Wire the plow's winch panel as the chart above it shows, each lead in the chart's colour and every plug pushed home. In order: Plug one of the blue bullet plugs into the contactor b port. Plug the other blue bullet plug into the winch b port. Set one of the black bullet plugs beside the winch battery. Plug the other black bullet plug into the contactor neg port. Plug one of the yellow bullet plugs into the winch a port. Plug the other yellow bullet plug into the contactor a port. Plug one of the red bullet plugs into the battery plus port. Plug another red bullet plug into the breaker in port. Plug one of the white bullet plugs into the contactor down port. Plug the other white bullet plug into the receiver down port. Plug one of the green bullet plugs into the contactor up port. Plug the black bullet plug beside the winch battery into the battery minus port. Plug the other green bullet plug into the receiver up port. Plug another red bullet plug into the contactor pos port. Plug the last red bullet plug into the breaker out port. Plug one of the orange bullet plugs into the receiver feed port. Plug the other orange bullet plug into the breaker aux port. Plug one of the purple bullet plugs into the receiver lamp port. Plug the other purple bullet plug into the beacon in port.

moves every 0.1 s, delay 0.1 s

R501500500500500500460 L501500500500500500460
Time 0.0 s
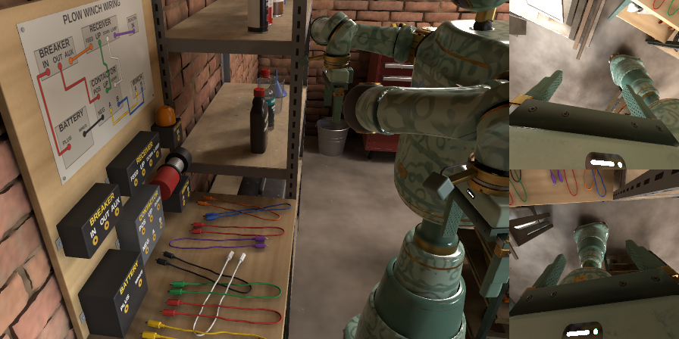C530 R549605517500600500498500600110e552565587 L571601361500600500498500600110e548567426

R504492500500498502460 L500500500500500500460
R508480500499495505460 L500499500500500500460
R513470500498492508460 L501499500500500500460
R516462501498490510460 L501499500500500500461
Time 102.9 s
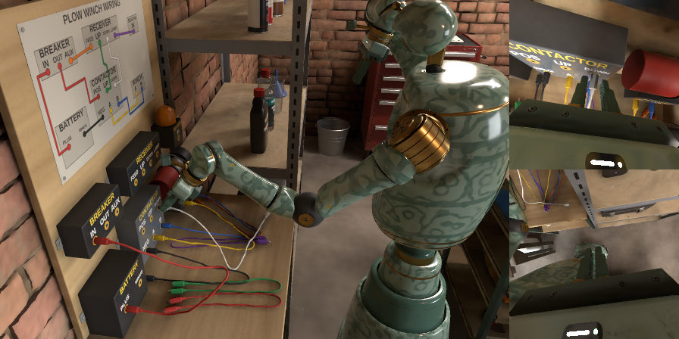C530 R573595552466594502507500600006e602558621 L435662487437577510516500599023e531653467

L527490501500503499500
L524496505500509499500
L522502508500515499500
L521507510500518500500
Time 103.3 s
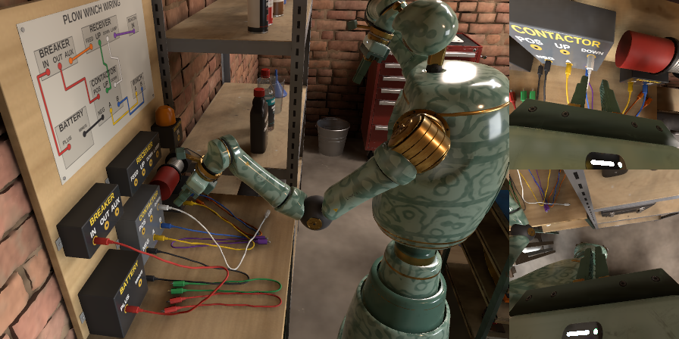C530 R573595552466594502507500600006e602558621 L446661489440577521532499595023e537658468

L522509511500518500500
L522509512500518500500
L521510513500518500500
L521511512500518500500
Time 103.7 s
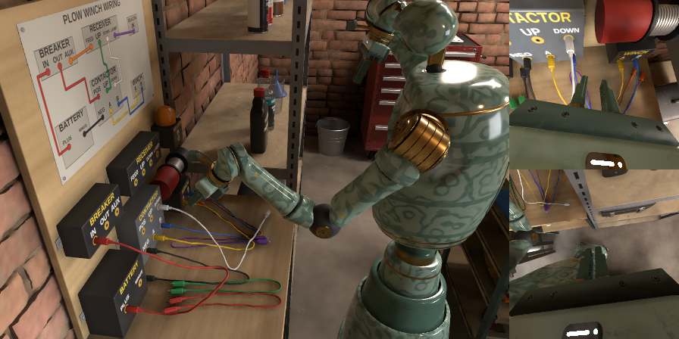C530 R573595552466594502507500600006e602558621 L454665494446577534554500584023e543663466

L522510512500518499500
L522509512500518499500
L522510512501517500500
L523510511501517500500
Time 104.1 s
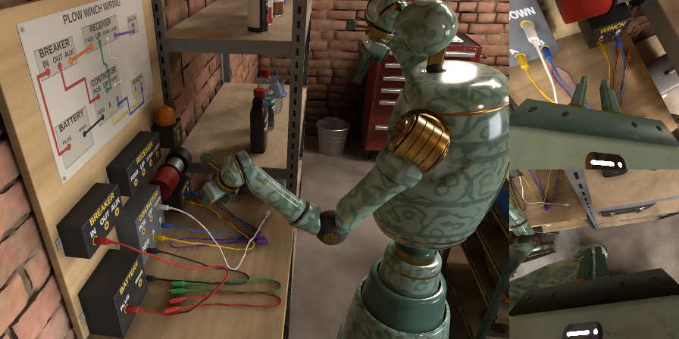C530 R573595552466594502507500600006e602558621 L465670500459577549576499565023e547666463

L523510511500518500500
L522511511500518500500
L522510511500518500500
L523510510500518499500
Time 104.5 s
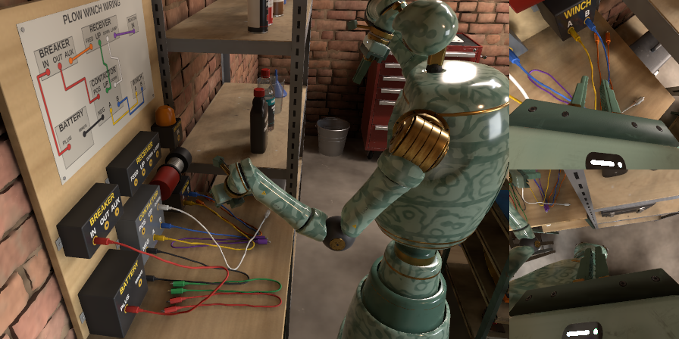C530 R573595552466594502507500600006e602558621 L475675505474577559591500541023e551669460

L523509510500517499500
L523510510500518500500
L523510510500518500500
L523510510501518500500e504502499
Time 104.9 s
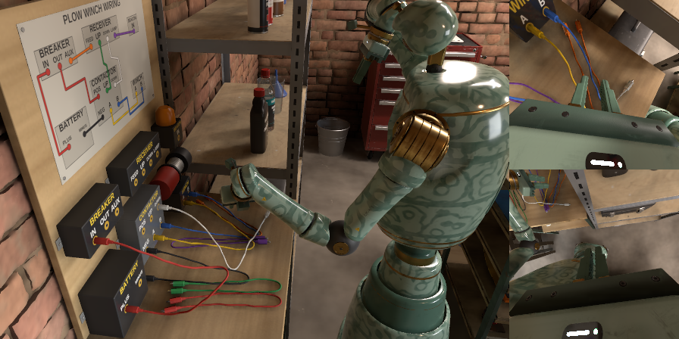C530 R573595552466594502507500600006e602558621 L485679509491577563599500515023e552670457

L523510510500518500500e504501500
L523510510500517500500e502501498
L523510509500517499500e501501497
L523510509500518499500e500500498
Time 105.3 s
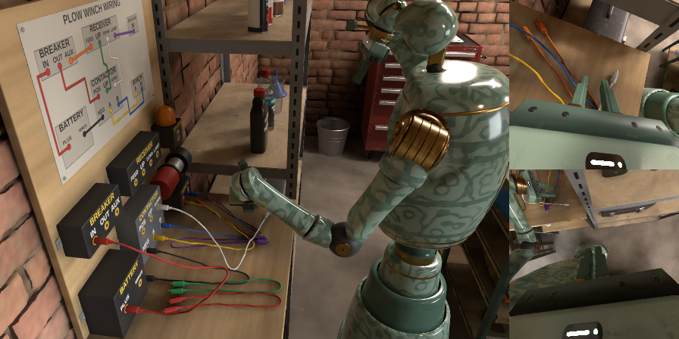C530 R573595552466594502507500600006e602558621 L494684513506577564600500491023e554670457

L523510509500518500500
L521509508500516500500
L519508507500515500500
L512505504500509500500
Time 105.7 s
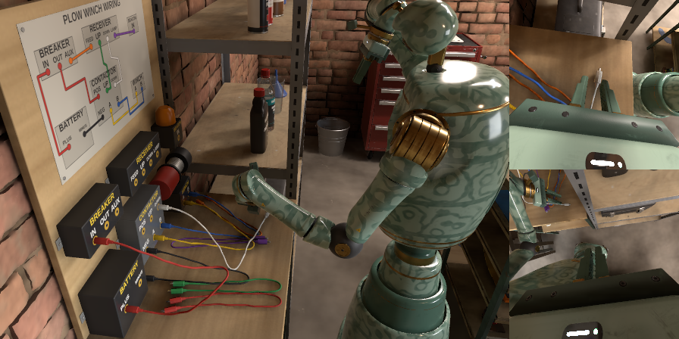C530 R573595552466594502507500600006e602558621 L504688517522577561594500466023e554670456

hold
hold
hold
L503505506500501500500
L506511512500502500500
